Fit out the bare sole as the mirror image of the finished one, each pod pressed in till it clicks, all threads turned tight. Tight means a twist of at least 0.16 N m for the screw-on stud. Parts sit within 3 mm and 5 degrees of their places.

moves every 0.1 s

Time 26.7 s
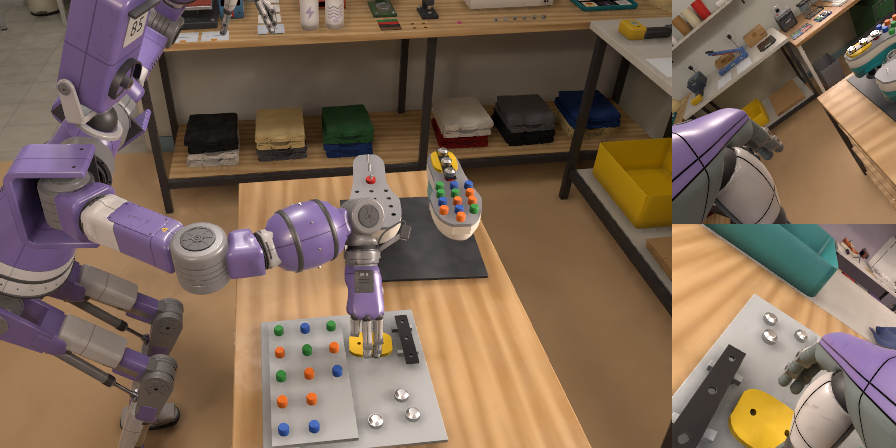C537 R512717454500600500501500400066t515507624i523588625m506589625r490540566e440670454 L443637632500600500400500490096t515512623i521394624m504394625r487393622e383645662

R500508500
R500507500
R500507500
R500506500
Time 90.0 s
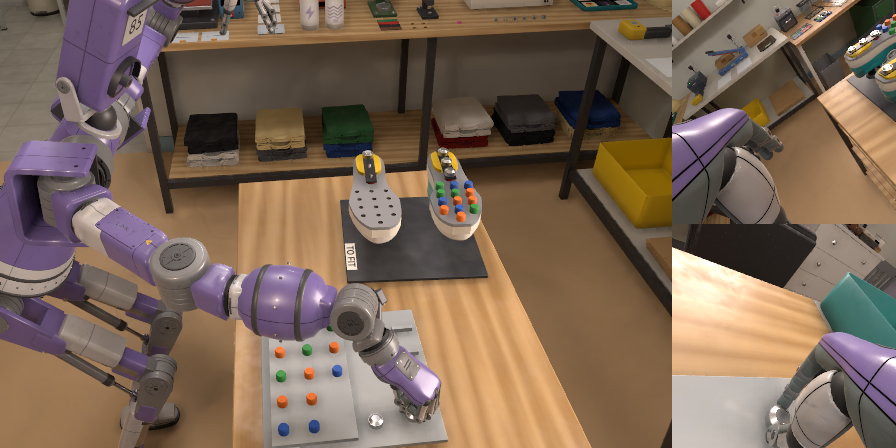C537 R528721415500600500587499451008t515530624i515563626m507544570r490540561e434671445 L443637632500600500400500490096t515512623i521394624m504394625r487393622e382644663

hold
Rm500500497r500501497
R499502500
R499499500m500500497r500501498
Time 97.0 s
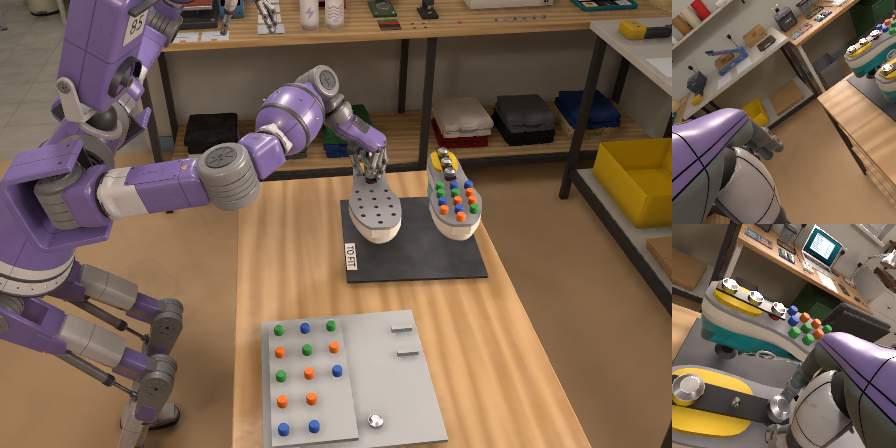C537 R513684542501600500596499472014t515529624i514571627m507545563r490543556e449650485 L443637632500600500400500490096t515512623i521394624m504394625r487393622e382645662

R507500485500492501500t500495500i501499499m500500502r500499502
R525500491500492501500m500499506r500499505
R520500506500493500500r500497506
R506500519500493500500m499500506r500498506
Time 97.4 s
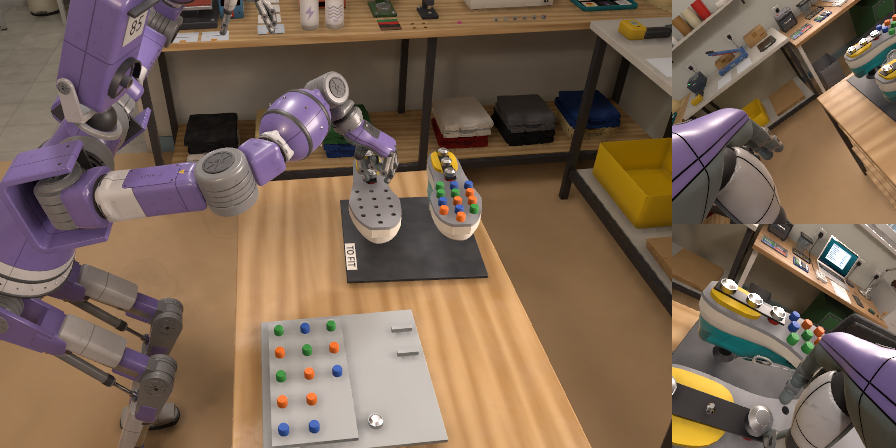C537 R518685539500600499598500482018t514524624i515570626m507544568r490541560e449651484 L443637631500600500400500490096t515512623i521394624m504394625r487393622e382645662

R502499524501493499500m499500506r500499505
R503500525501492499500i500499500
R490500518500492500500t508507500r500500502
R475500505500493500500t506508500e498499481
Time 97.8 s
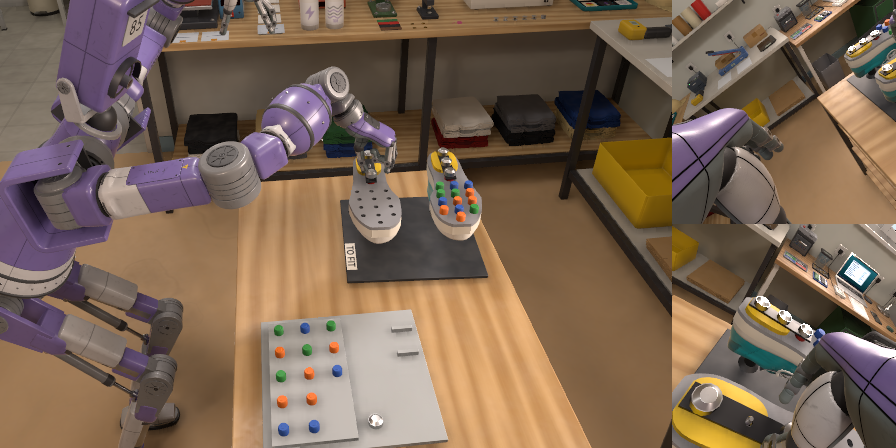C537 R517685548500600500600500494019t515523624i515570626m506543573r490540565e450652489 L443637632500600500400500490096t515512623i521394624m504394625r487393622e382645662

R481499490501494499500t501502500m500500501r500500501e497498473
R496499480500494500500t499500500
R500500477500495501500
R500501475500497501500i499496499
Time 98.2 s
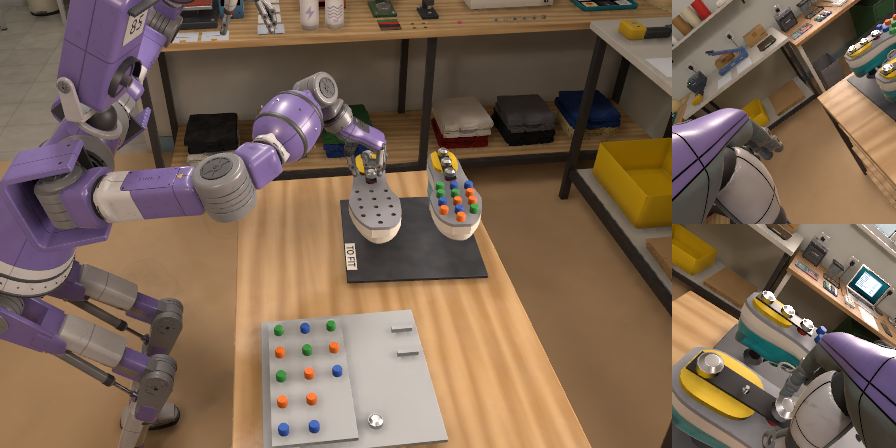C537 R513684542500600500600500502019t516525624i516574626m506543574r490540566e448652478 L443638632500600500400500490096t515512623i521394624m504394625r487393622e382645663

R512500485t499499500i499493499
R525500499
R518501511i500499500
R502500519i500501500
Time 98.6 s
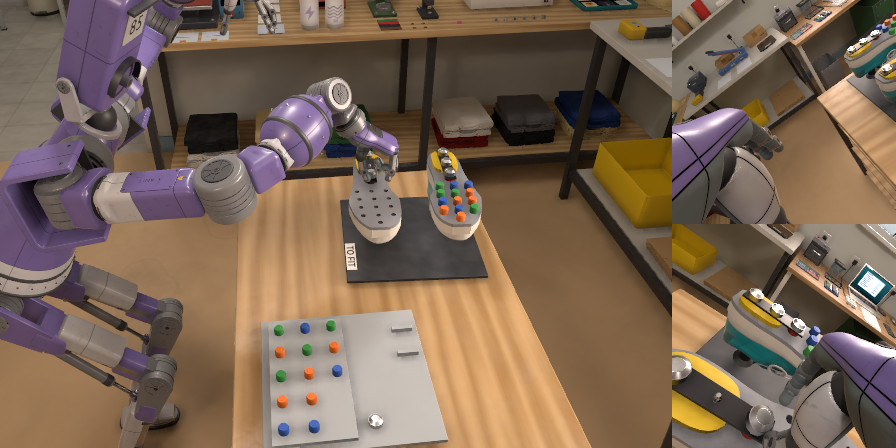C537 R519685540499600500600501504018t513523624i515568625m506543574r490540566e449653480 L443637632500600500400500490096t515512623i521394624m504394625r487393622e382644662

R498499523t502502500
R500499524t506503500
R488500516t508507500
R475500503t506508499e499497485
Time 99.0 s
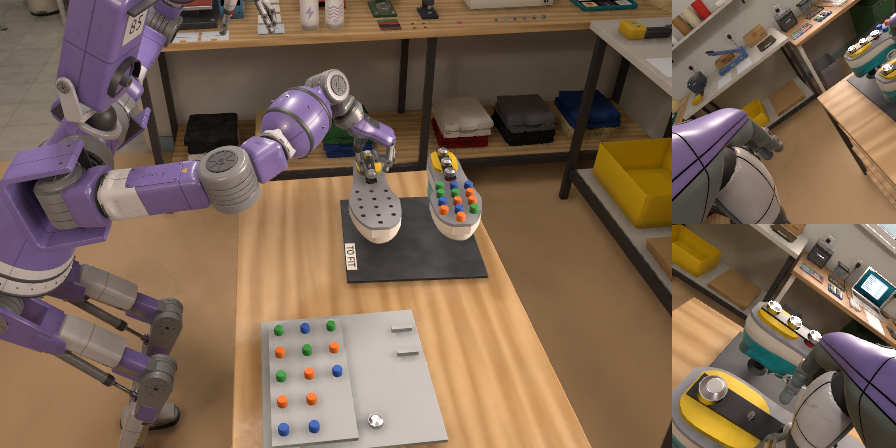C537 R517685548500600500600500504018t515523625i515569626m506543574r490540566e449653486 L443637632500600500400500490096t515512623i521394624m504394625r487393622e382644663

R483500488t501502500e496496479
R498499481t499500500
R501501477t498499500
R500501475i499496499
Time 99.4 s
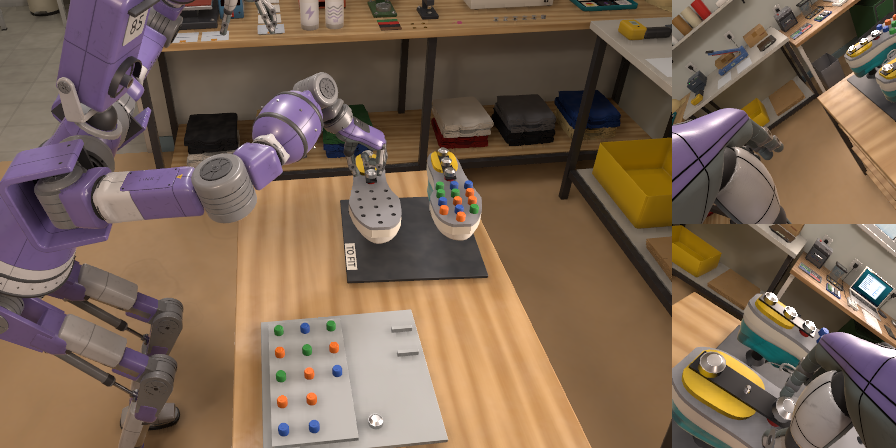C537 R513684542500600500600500504019t516525624i515575626m506543574r490540566e448652478 L443638632500600500400500490096t515512623i521394624m504394625r487393622e382645663

R512500484i499493499
R526499498
R518501511i500499500
R502501520
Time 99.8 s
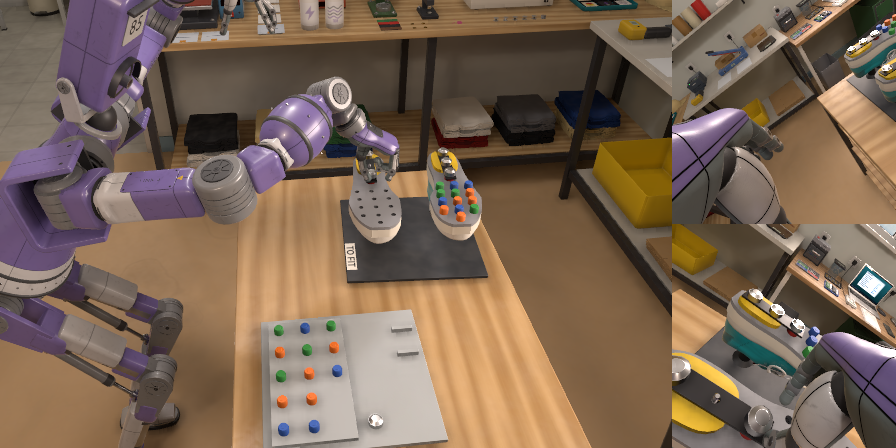C537 R519684540499600500600501504017t513524624i515569625m506543574r490540566e449653480 L443637632500600500400500490096t515512623i521394624m504394625r487393622e382645662

R498500523
R500500525t506501500
R488501517t509506500
R475501503t506508499e499498484
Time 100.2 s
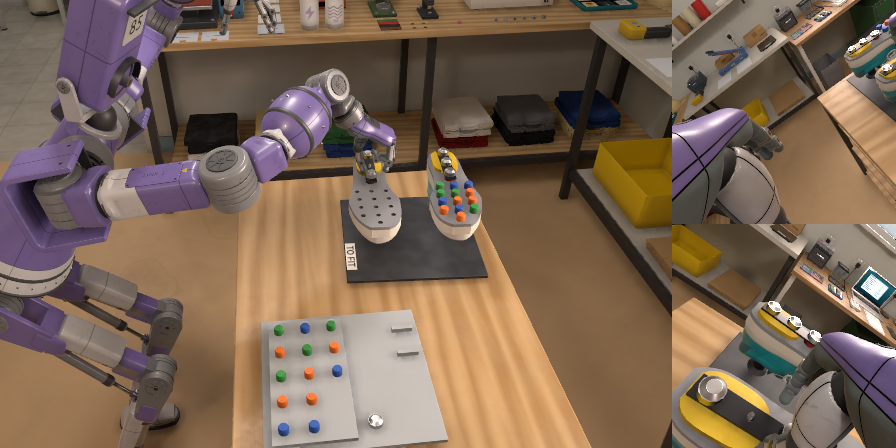C537 R517685548500600500600500504019t515522624i515569625m506543574r490540566e449653486 L443637632500600500400500490096t515512623i521394624m504394625r487393622e382645662

R482500488t501502500e497497479
R498499481t498500500
R501500477
R500501475
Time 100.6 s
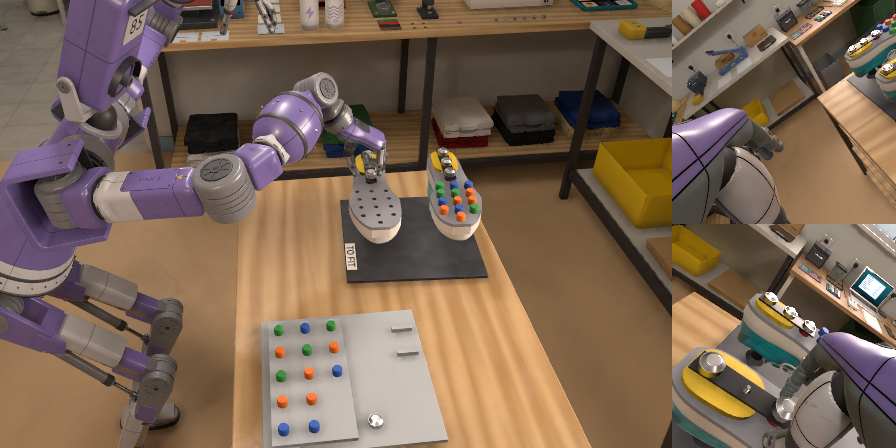C537 R513684542500600500600500504019t515525624i515574626m506543574r490540566e448652478 L443638632500600500400500490096t515512623i521394624m504394625r487393622e381644663

R512500485i500493499
R526500498
R517501511i500499500
R502500519i500501500
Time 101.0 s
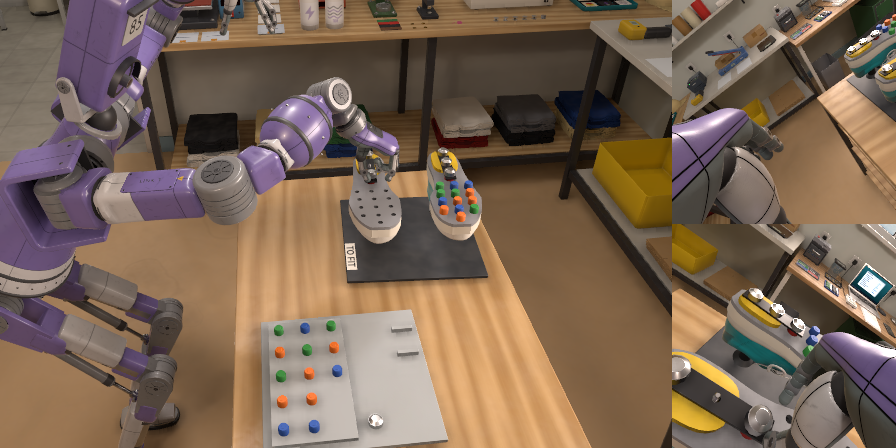C537 R519685540499600500600501504018t513523624i515568625m506543574r490540566e449653480 L443637632500600500400500490096t515512623i521394624m504394625r487393622e382644663

R499499523
R500499524t506503500
R488500516t508508500e500496502
R475500503t506508499e498496485
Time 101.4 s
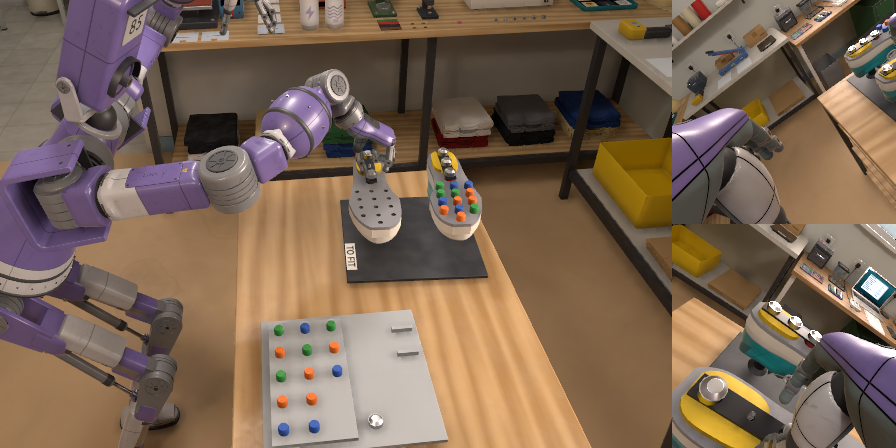C537 R517685548500600500600500504018t515523624i515569625m506543574r490540566e449652486 L443638632500600500400500490096t515512623i521394624m504394625r487393622e382644663

R483499488t501502500e498499481
R498499480t499499500e497501482
R501501478e497501480
R500501476i499496500
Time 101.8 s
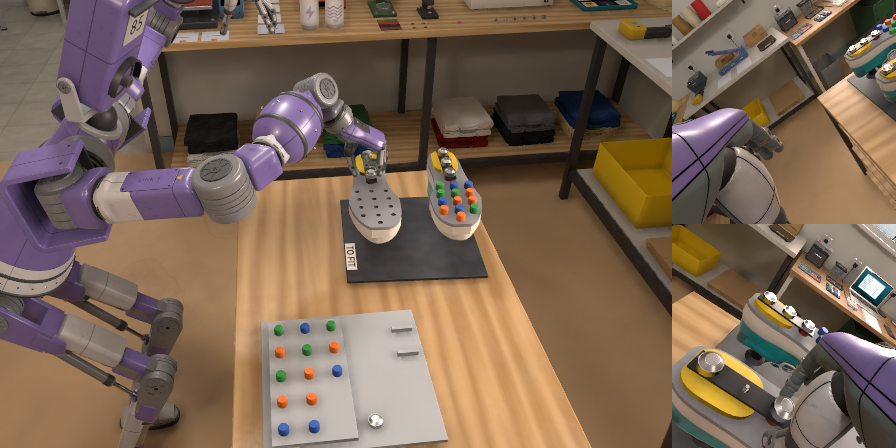C537 R513684542500600500600500504019t516525624i516574626m506543574r490540566e448652477 L443637632500600500400500490096t515512623i521394624m504394625r487393622e382645663

R512500485t499500500i499493499
R525500498t499500500
R518501511i500499500
R502500520
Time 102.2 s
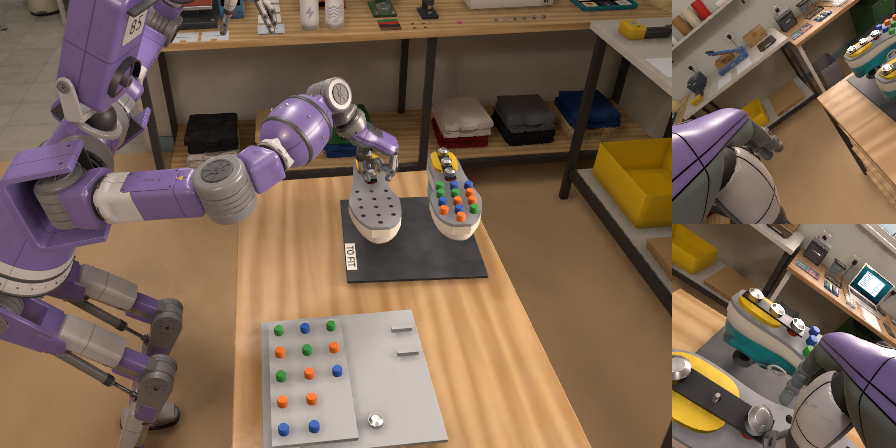C537 R519685539499600500600501504018t513523624i515569625m506543574r490540566e449653480 L443637632500600500400500490096t515512623i521394624m504394625r487393622e382644663

R498499523i500501500
R500500524t507503500
R488500517t508507500
R475500504t506508499e499498485
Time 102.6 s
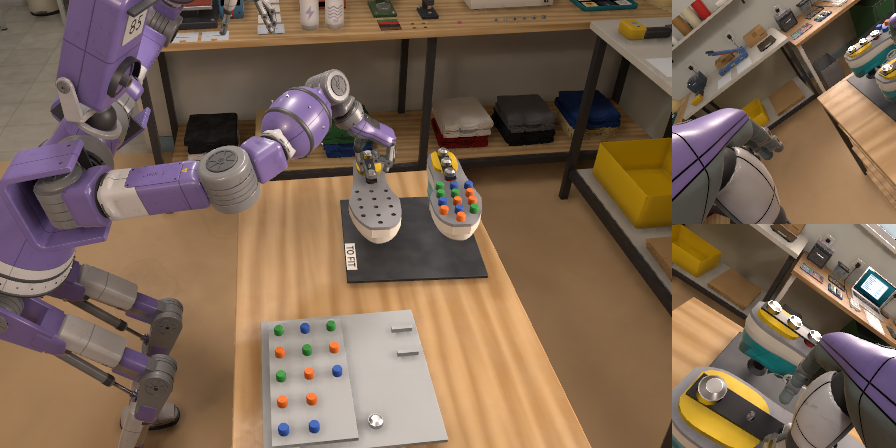C537 R517685548500600500600500504018t515523625i515570625m506543574r490540566e449652486 L443637632500600500400500490096t515512623i521394624m504394625r487393622e382644663

R482499488t501502500e497497479
R498499480t499500500e497499482
R502501478t498499500
R500501476i499495500
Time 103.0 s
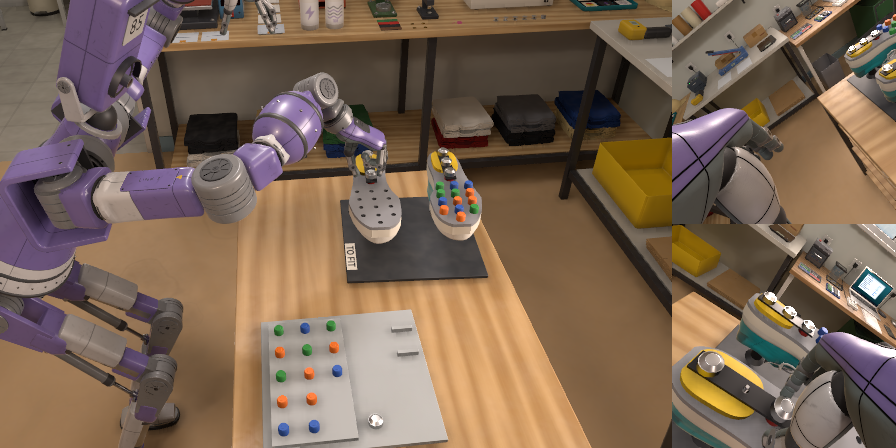C537 R513684542500600500600500504019t516525624i515574626m506543574r490540566e448652478 L443637632500600500400500490096t515512623i521394624m504394625r487393622e382644663

R512500485i499493499
R525500498
R517501512i500499500
R502501520i500501500
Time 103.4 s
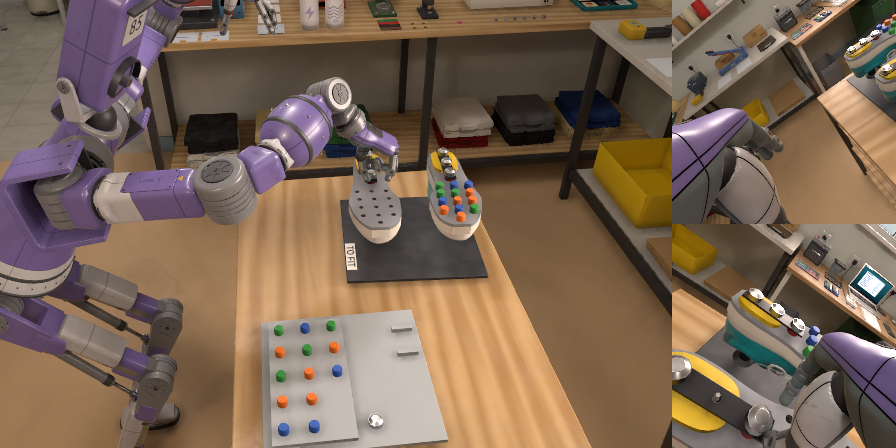C537 R519685540499600500600501504018t513523624i515568625m506543574r490540566e449653480 L443637632500600500400500490096t515512623i521394624m504394625r487393622e382644662

R499499522
R500499524t507503500
R488500516t508507500e501496503
R475500503t505508499e498497484
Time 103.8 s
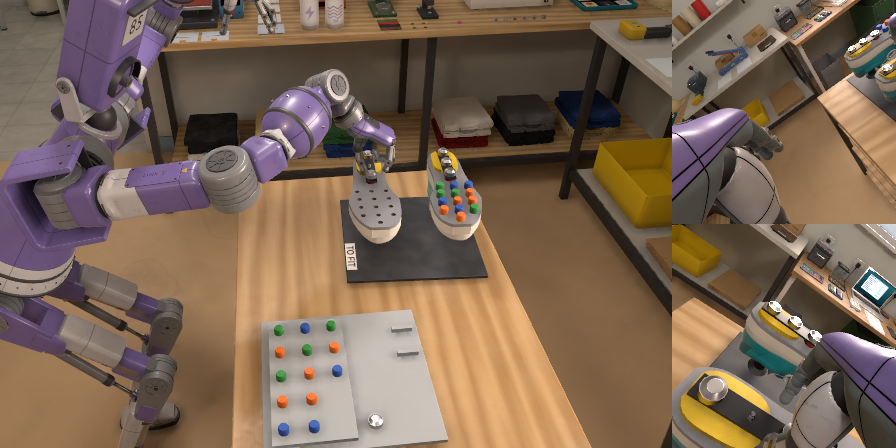C537 R517685548500600500600500504018t515523624i515569625m506543574r490540566e449652486 L443637632500600500400500490096t515512623i521394624m504394625r487393622e382644663

R483500488t500502500e497499479
R498500481t499500500
R501501477t498499500i500499500
R497501476t499499500i499496500
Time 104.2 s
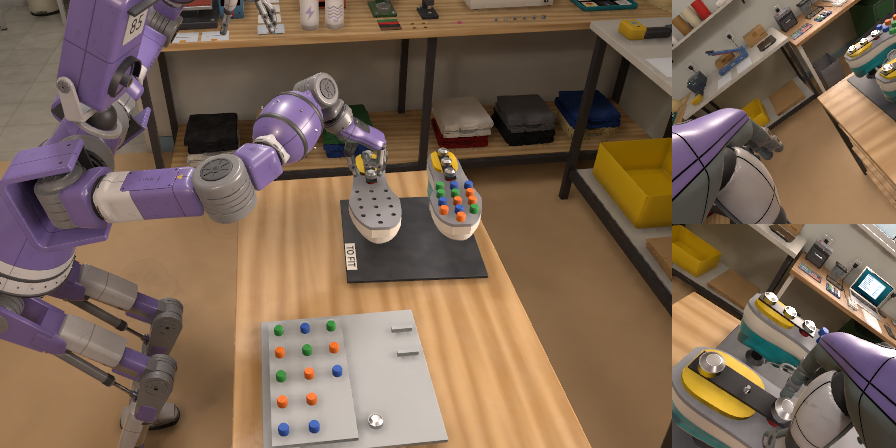C537 R513685542500600500600500504019t516525624i515574626m506543574r490540566e448652478 L443638632500600500400500490096t515512623i521394624m504394625r487393622e381644663

R495500484i500493499
hold
R500500500
Ri500499500
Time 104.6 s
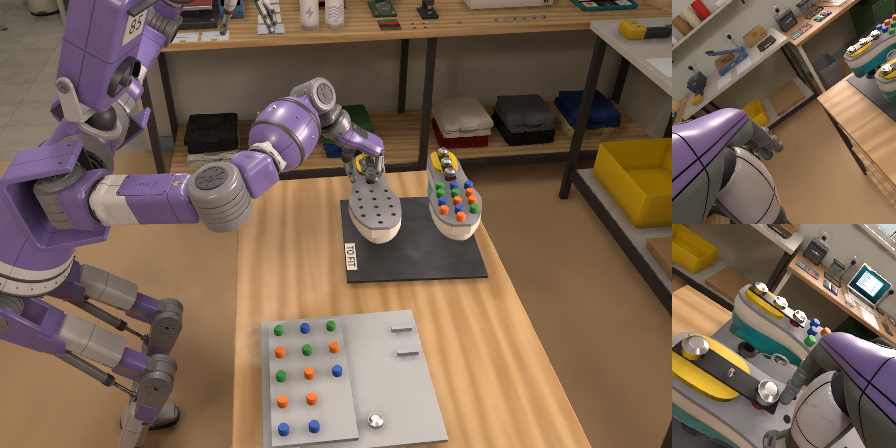C537 R512685538500600500600500504016t515525624i515569625m506543574r490540566e447653474 L443637632500600500400500490096t515512623i521394624m504394625r487393622e382644663

R502500500
R516500501
R528500503500499500500
R518500511500497500500i500501500
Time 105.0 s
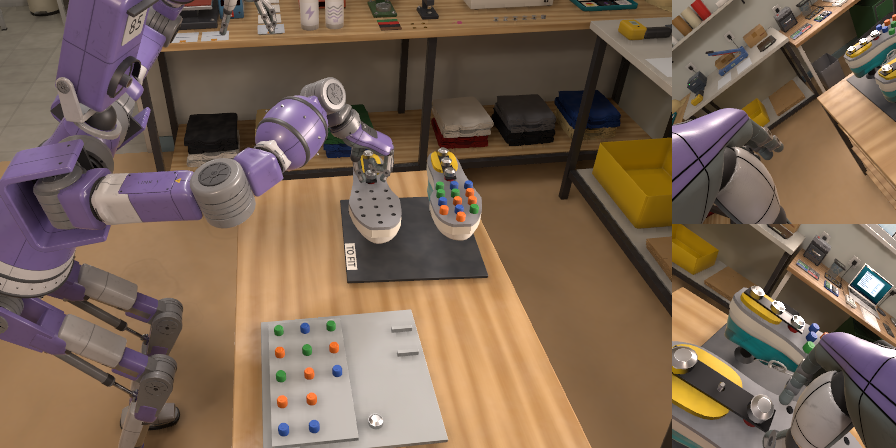C537 R518684538500600500600500504017t515524624i515569625m506543574r490540566e448653478 L443637631500600500400500490096t515512623i521394624m504394625r487393622e381644663

R502500519500495499500
R498500524500493499500
R498500525500493500500t506503500
R486501514500493500500t508508500e499497495
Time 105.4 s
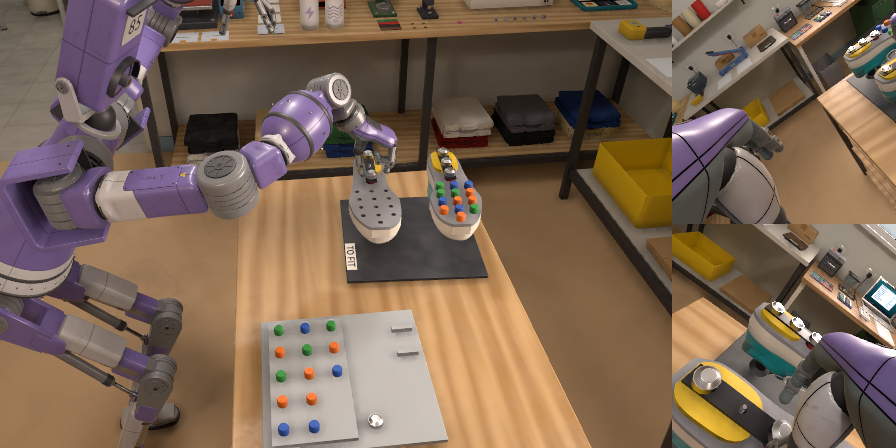C537 R518684547499600500599501513023t513519625i515570625m506543574r490540566e449653485 L443637631500600500400500490096t515512623i521394624m504394625r487393622e382644662

R474501499500493499500t505508499
R484499485500494500500t501502500
R501499480501493500500t499499500
R506501478500493500500t498498500i500497500
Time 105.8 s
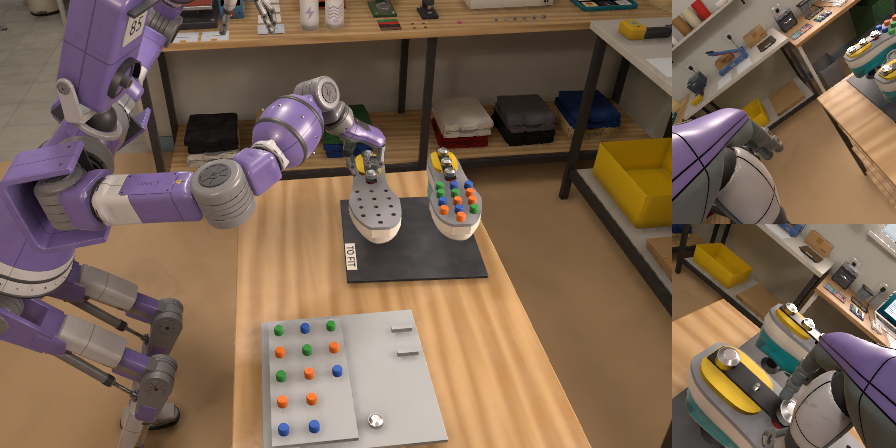C537 R513684544501600500597499524018t517525624i516573626m506543574r490540566e448654476 L443637631500600500400500490096t515512623i521394624m504394625r487393622e382645662

R505501476500494501500
R515500488500494501500i499494499
R526499505500493500500
R514501517500493500500i500499500
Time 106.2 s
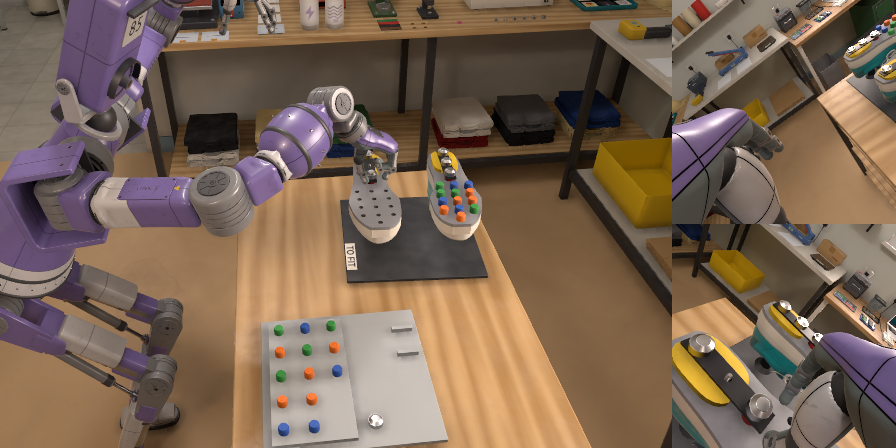C537 R519684539500600500594500534017t515524624i515568625m506543574r490540566e448655476 L443637631500600500400500490096t515512623i521394624m504394625r487393622e382645662

R496501519500493500500i500501500
R490500521500493499500
R491500523500494499500t506502501e502497511
R482500511t508506500e499497494
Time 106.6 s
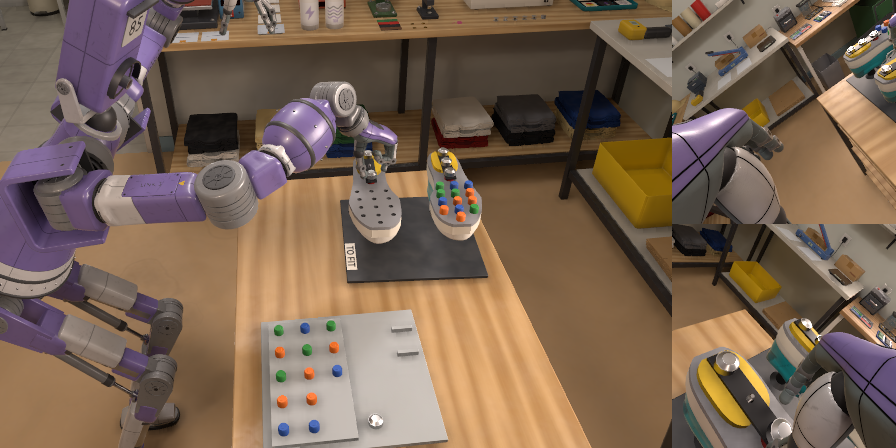C537 R517684547500600500590500543023t512518625i515569625m506543574r490540566e449655480 L443637631500600500400500491096t515512623i521394624m504394625r487393622e382644662

R475501493500499500500t506508499e495499475
R488501482t501503499
R505499481t499500500
R509500480i501493499
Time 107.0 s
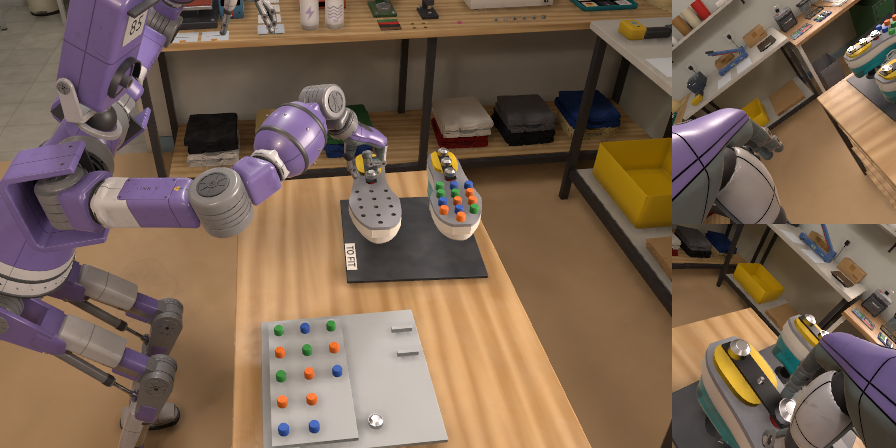C537 R513684543500600500590500545018t516526624i515574626m506543574r490540566e447655473 L443637631500600500400500490096t515512623i521394624m504394625r487393622e382645662

R509501479i500493499
R517500491i500492499
R524499508t499500500i500496500
R511500517i500501500
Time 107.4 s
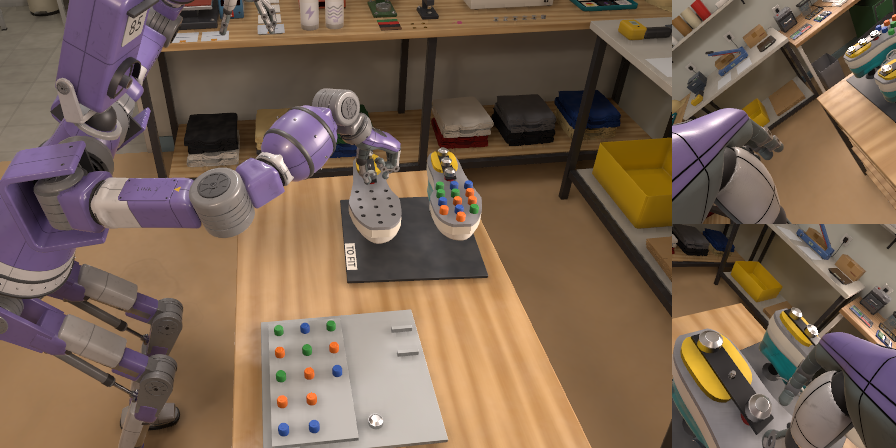C537 R520684539500600500590500544016t516524624i515567625m506543574r490540566e448656476 L443637631500600500400500490096t515512623i521394624m504394625r487393622e382645662

R494500519
R489500520
R489499523t508501500
R480499513t514503501
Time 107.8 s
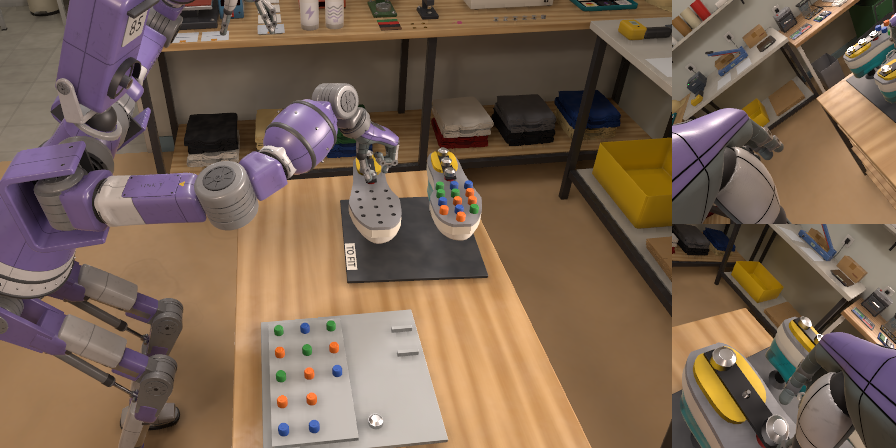C537 R518685546500600499590500544022t502520623i515569625m506543574r490540566e449655480 L443637631500600500400500491096t515512623i521394624m504394625r487393622e382645662

R473499499t519506501e495499477
R488500484t506504500e494498477
R506500481t499501500i500499500
R510501479t496500500
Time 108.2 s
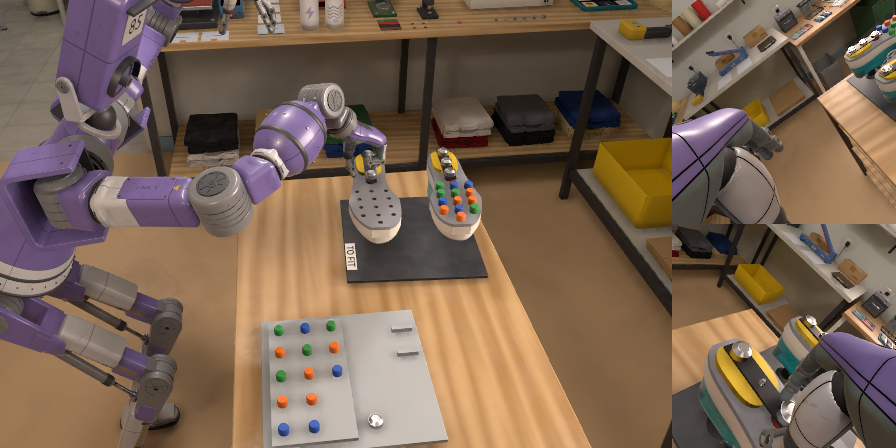C537 R512684543500600500589499545018t518525624i516572626m506543574r490540566e447655473 L443637631500600500400500490096t515512623i521394624m504394625r487393622e381644663

R509502477i499497500
R517500491i499494500
R525500508
R511501518i500499500
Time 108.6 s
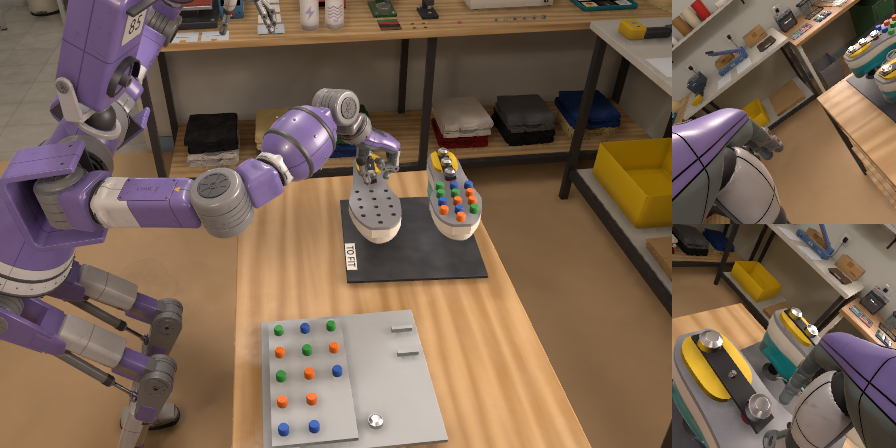C537 R520684539500600500590500544017t515525624i515569626m506543574r490540566e448656476 L443637631500600500400500490096t515512623i521394624m504394625r487393622e381644663

R494500519
R489499520
R490499523t508501501
R481499513t514503501e499496495
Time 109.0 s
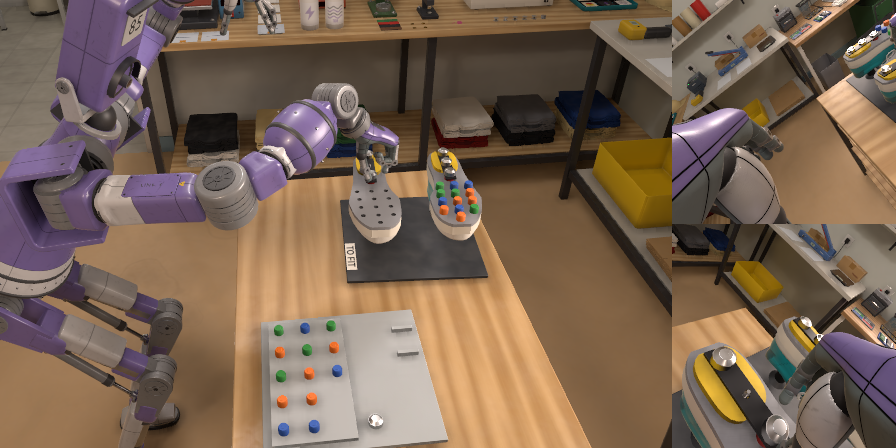C537 R518685545500600499590500544021t499520623i515569626m506543574r490540566e449655480 L443637631500600500400500491096t515512623i521394624m504394625r487393622e382644662

R472499500t521506501
R487499485
R505500481t499501500
R509501479t496499500i500493499
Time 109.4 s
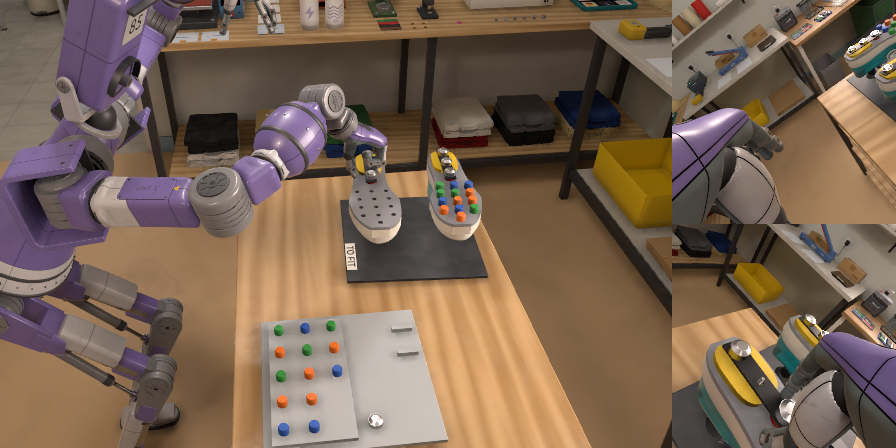C537 R513684543500600500590500545018t519525624i515574626m506543574r490540566e447655473 L443637631500600500400500490096t515512623i521394624m504394625r487393622e381644663

R508501479i500493498
R517500491i500492498
R525499508i500496499
R512501518i500501500
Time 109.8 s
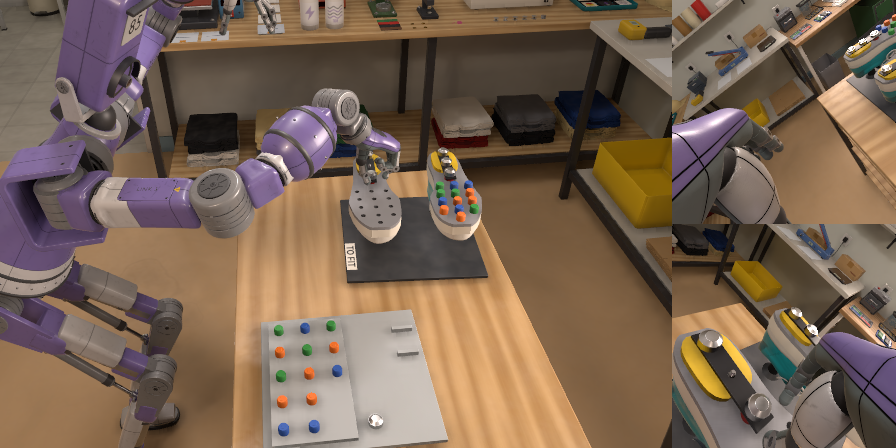C537 R520684539499600500590500544016t515524624i515567625m506543574r490540566e448656476 L443637631500600500400500490096t515512623i521394624m504394625r487393622e381644663

R494500519i500502501
R489499520
R490499523t507502500e501495510
R481499514t513504501
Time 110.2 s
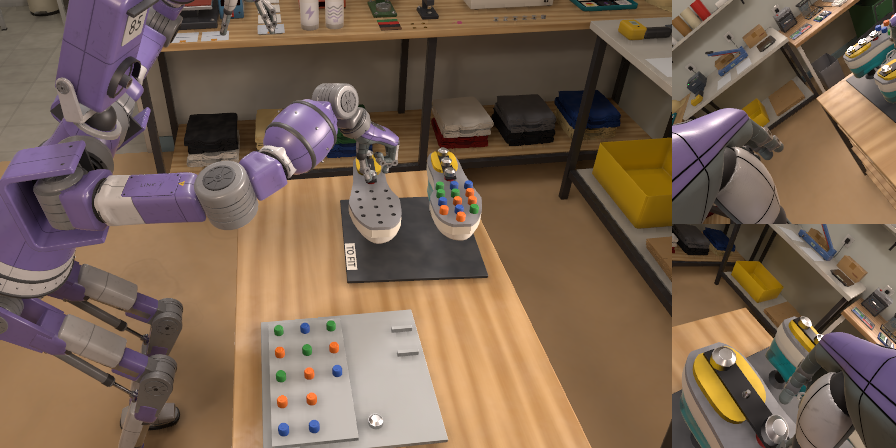C537 R518685545500600499590500544021t499520623i515570626m506543574r490540566e449655480 L443637631500600500400500491096t515512623i521394624m504394625r487393622e382644662

R471498500t520506502
R487499486t510505500
R505501481t500501500
R510501480t497499500
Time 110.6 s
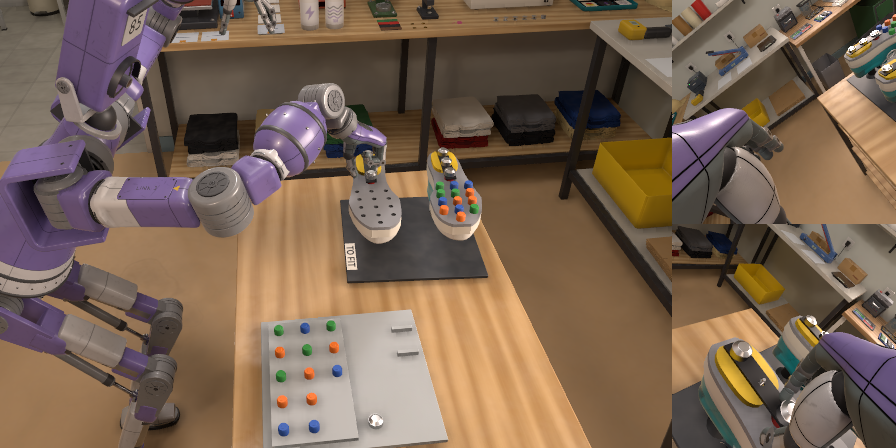C537 R512684543500600500589500545017t518526624i516572626m506543574r490540566e448655473 L443637632500600500400500490096t515512623i521394624m504394625r487393622e381644663

R509501478i499496499
R516500491i499494499
R524500508
R512501518i500499500
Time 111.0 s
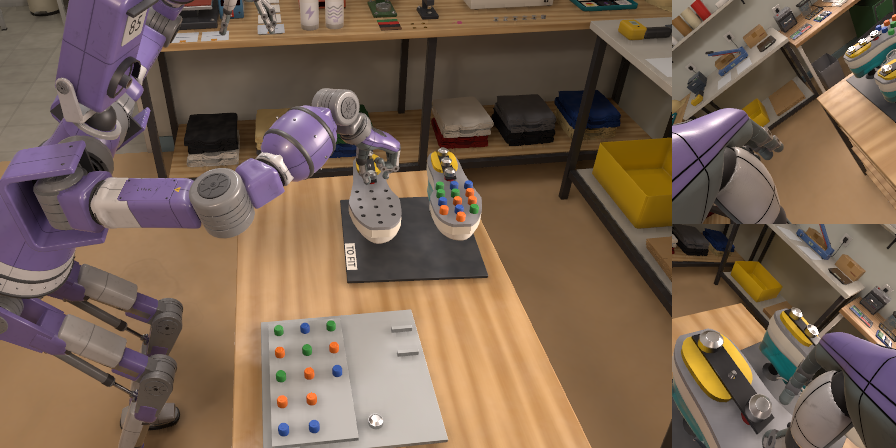C537 R520684539500600500590500544017t516525625i515569625m506543574r490540566e448656476 L443637631500600500400500490096t515512623i521394624m504394625r487393622e382644662

R494500519
R489499520i500501500e500495506
R489499523t508502500
R480499514t514503500
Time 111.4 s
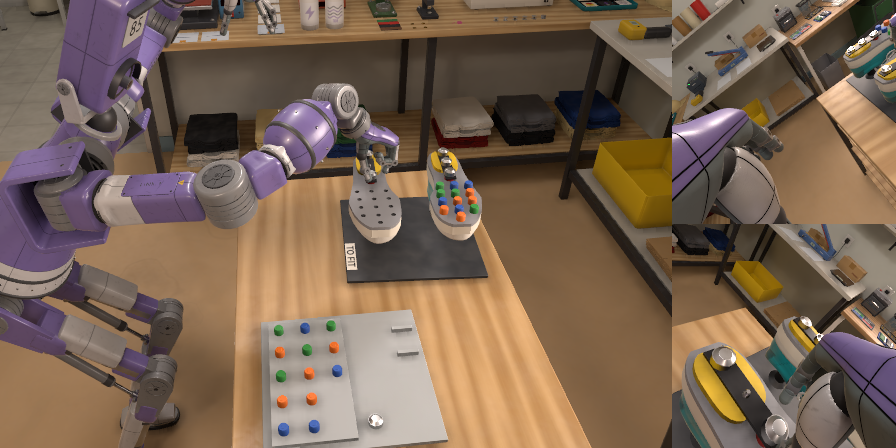C537 R518685545500600499590500544021t499520623i515570625m506543574r490540566e449654480 L443637631500600500400500491096t515512623i521394624m504394625r487393622e382645662

R472498500t520506501
R487499484
R505500480t499501500
R510501480t497499500i500497500
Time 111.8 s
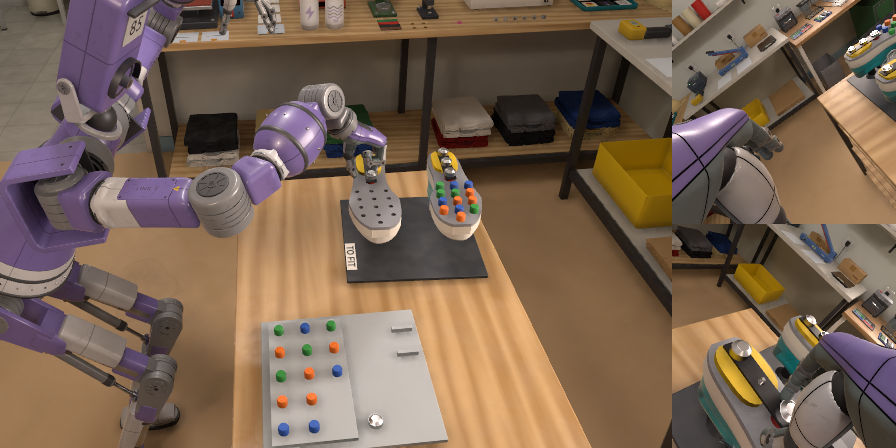C537 R512684543500600500589500545018t518525624i516573626m506543574r490540566e448655473 L443637632500600500400500490096t515512623i521394624m504394625r487393622e382645662

R507501479
R508500490i500494499
R510500506
R505501514i500499500
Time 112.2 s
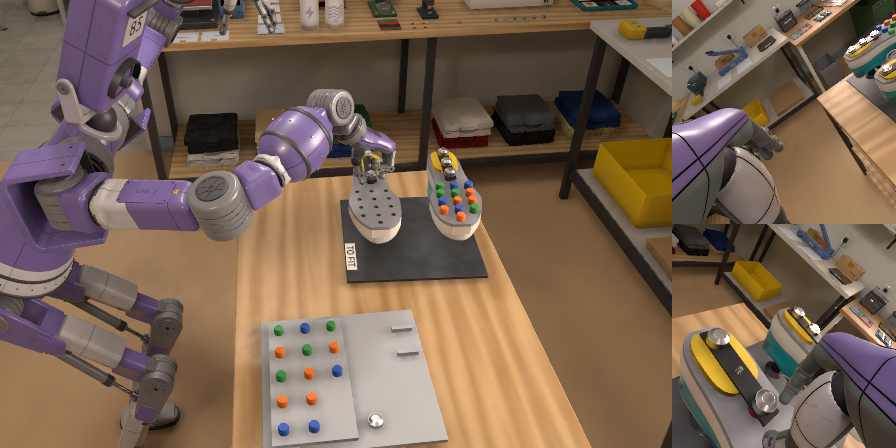C537 R516684539500600500590500544017t516524624i515569625m506543574r490540566e448656473 L443637631500600500400500490096t515512623i521394624m504394625r487393622e382645662

R498502513
R496501507
R498500503
hold
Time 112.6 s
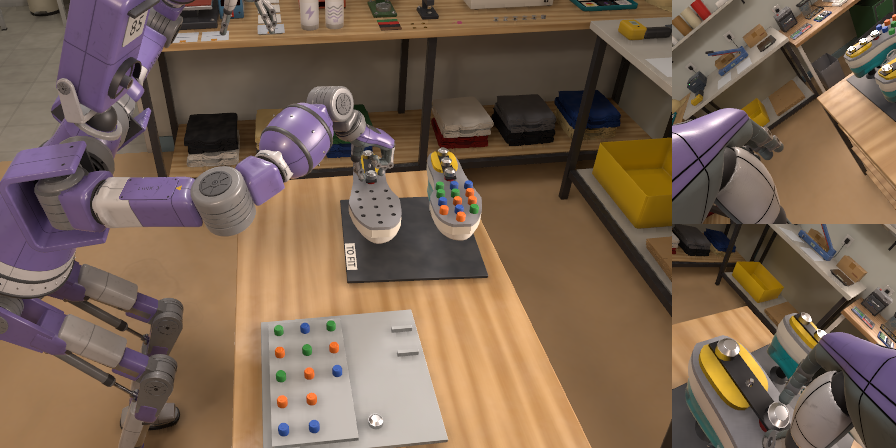C537 R516685543500600500590500544017t516524624i515569626m506543574r490540566e448656475 L443637631500600500400500490096t515512623i521394624m504394625r487393622e382645662

hold
hold
hold
R500500500500504500500t500504500i500495500
